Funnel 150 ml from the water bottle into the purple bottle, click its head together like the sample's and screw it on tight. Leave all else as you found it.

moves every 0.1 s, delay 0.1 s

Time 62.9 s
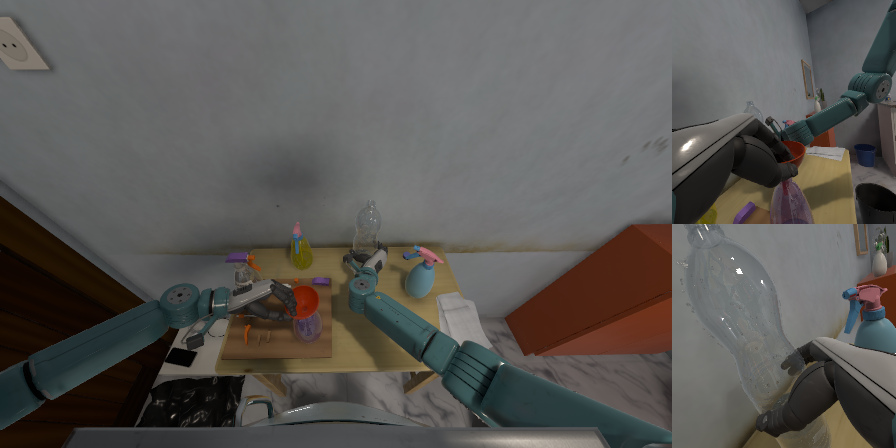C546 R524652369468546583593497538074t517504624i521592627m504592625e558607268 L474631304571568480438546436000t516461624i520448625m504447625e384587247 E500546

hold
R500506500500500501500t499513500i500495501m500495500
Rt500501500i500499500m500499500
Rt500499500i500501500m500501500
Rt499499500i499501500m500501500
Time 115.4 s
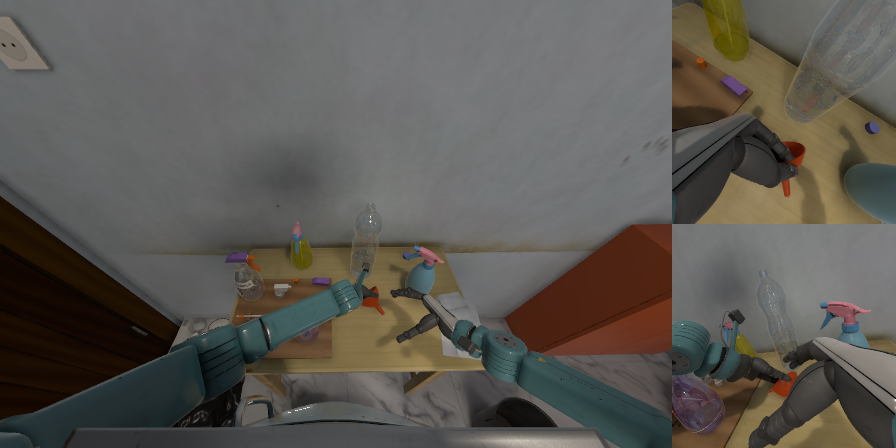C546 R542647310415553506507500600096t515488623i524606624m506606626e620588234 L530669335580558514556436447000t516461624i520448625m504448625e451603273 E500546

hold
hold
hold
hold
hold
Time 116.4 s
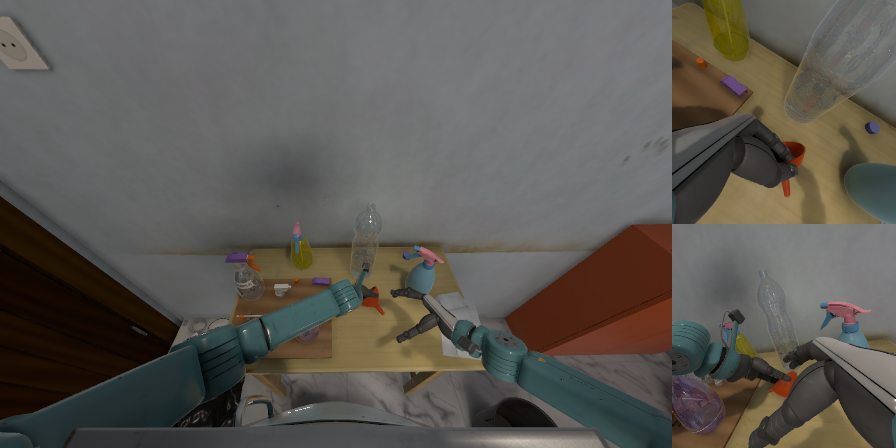C546 R542647310415553506507500600096t515488623i524606624m506606626e620588234 L530669335580558514556437447000t516461624i520448625m504448625e451603273 E500546

hold
hold
hold
hold
hold
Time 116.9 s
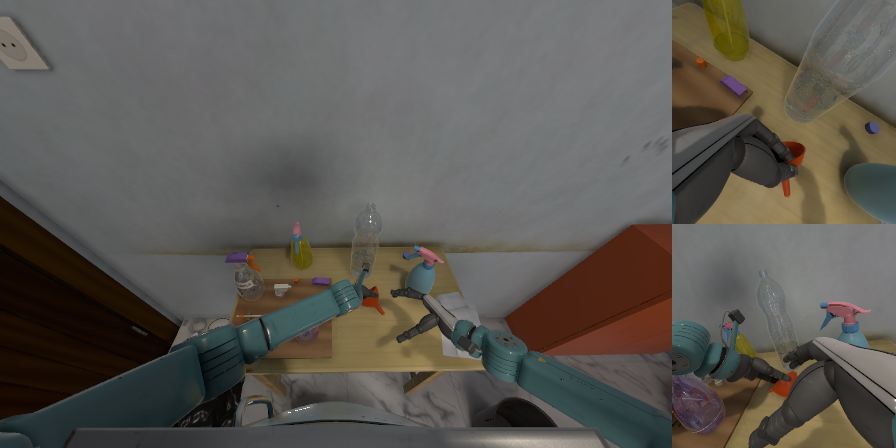C546 R542647310415553506507500600096t515488623i524606624m506606626e620588234 L530669335580558514556437447000t516461624i520448625m504448625e451603273 E500546

hold
hold
hold
hold
hold
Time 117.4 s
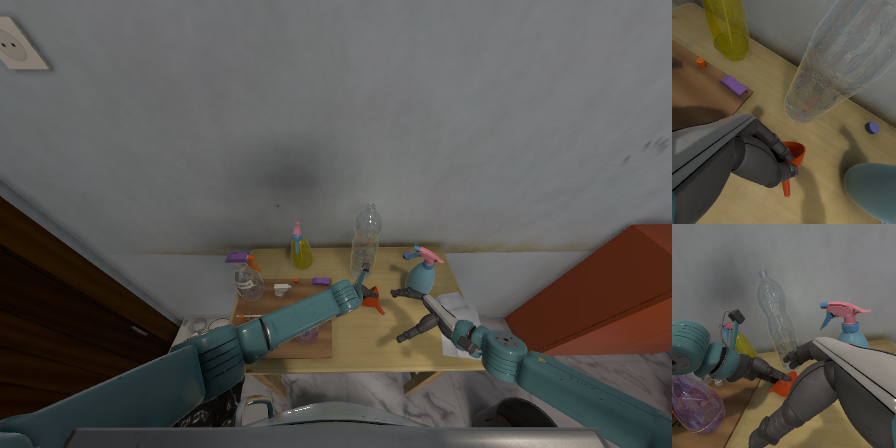C546 R542647310415553506507500600096t515488623i524606624m506606626e620588234 L530669335580558514556437447000t516461624i520448625m504448625e451603273 E500546

hold
hold
hold
hold
hold
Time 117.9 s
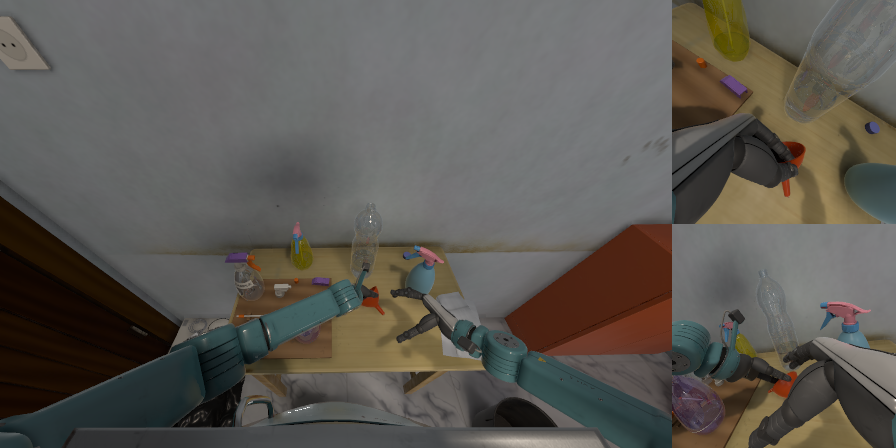C546 R542647310415553506507500600096t515488623i524606624m506606626e620588234 L530668335580558514556436447000t516461624i520448625m504448625e451603273 E500546

hold
hold
hold
hold
hold
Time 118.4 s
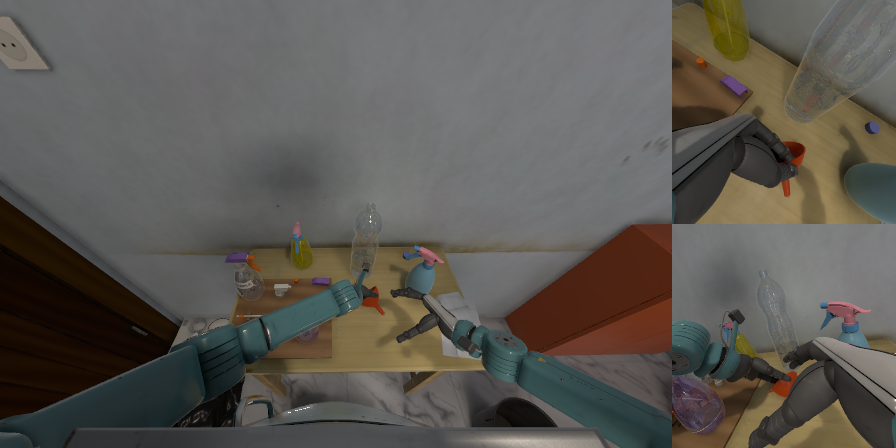C546 R542647310415553506507500600096t515488623i524606624m506606626e620588234 L530668335580558514556436447000t516461624i520448625m504448625e451603273 E500546

hold
hold
hold
hold
hold
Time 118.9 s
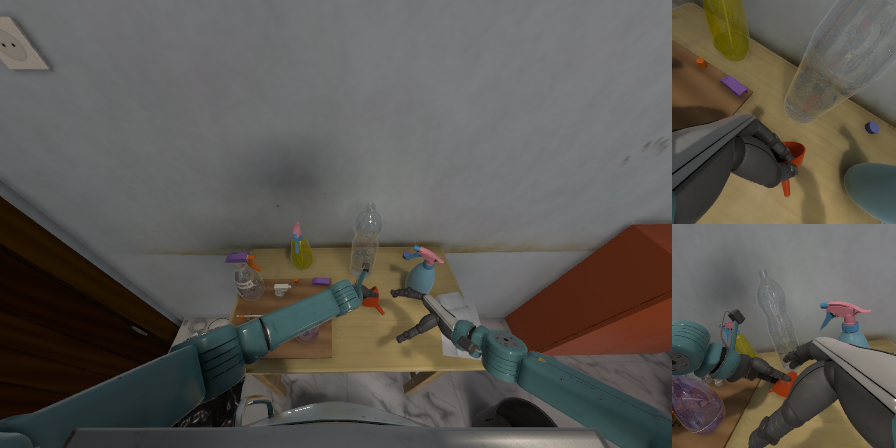C546 R542647310415553506507500600096t515488623i524606624m506606626e620588234 L530668335580558514556436447000t516461624i520448625m504448625e451603273 E500546

hold
hold
hold
hold
hold
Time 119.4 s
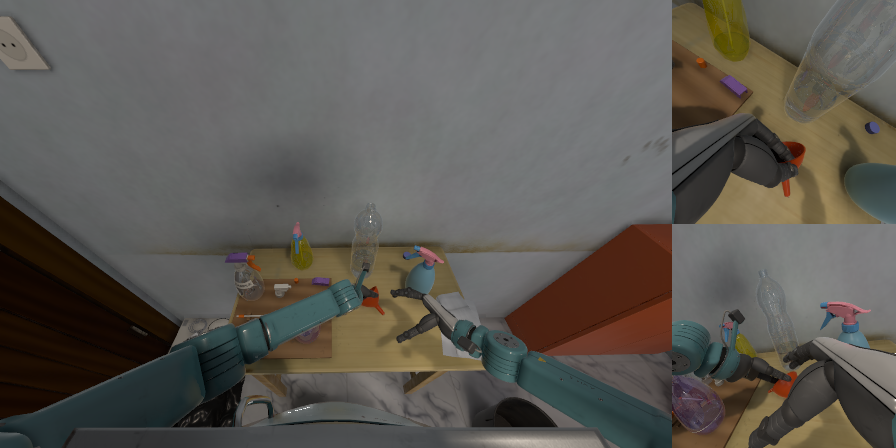C546 R542647310415553506507500600096t515488623i524606624m506606626e620588234 L530668335580558514556436447000t516461624i520448625m504448625e451603273 E500546

hold
hold
Lt500487495i500508497m500504498
Lt500494498i500504499m500502499
Lt500501500i500499500m500499500
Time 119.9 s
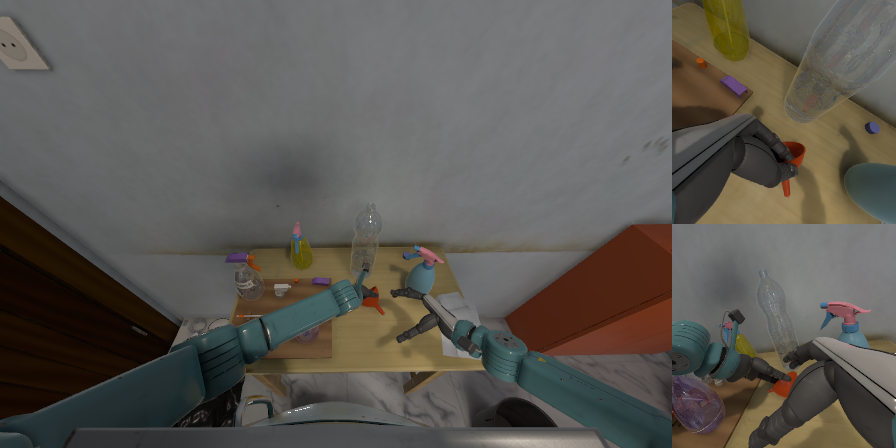C546 R542647310415553506507500600096t515488623i524606624m506606626e620588234 L530669335580558514556436447000t516461624i520448625m504448625e451603273 E500546

Lt500501500
Lt500501500i500498500m500498500
Lt500501500i500497500m500497500
Lt500503500i500496500m500496500
Lt499510499i500490500m500490500
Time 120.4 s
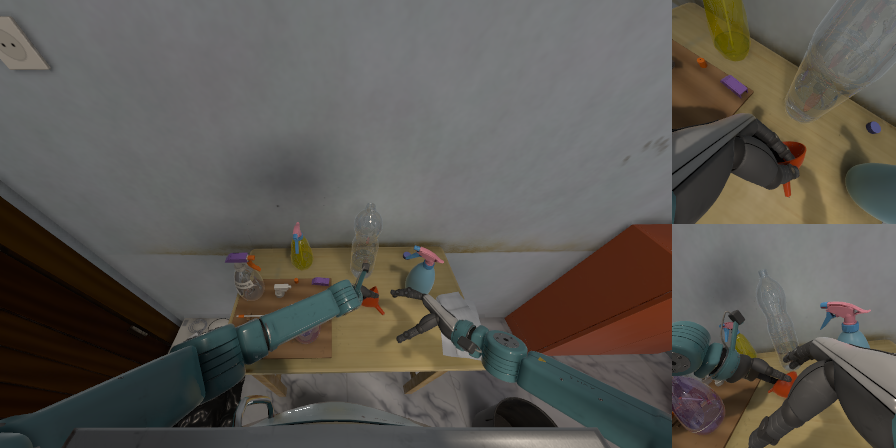C546 R542647310415553506507500600096t515488623i524606624m506606626e620588234 L530669335580559514556437447004t516464625i520446625m504445625e451603273 E500546

Lt499516499i501485500m500485500
Lt499513500i501486501m500486501
Lt500507500i501491500
hold
hold
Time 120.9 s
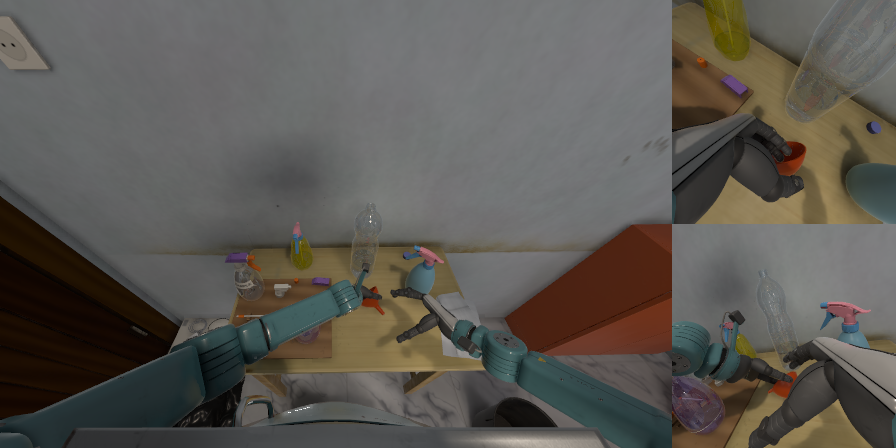C546 R542647310415553506507500600096t515488623i524606624m506606626e620588234 L530669335580559514556437447035t515479624i521429626m504429625e451603273 E500546

Li500499500
hold
L493494499
L482487497
L476486499501503502500
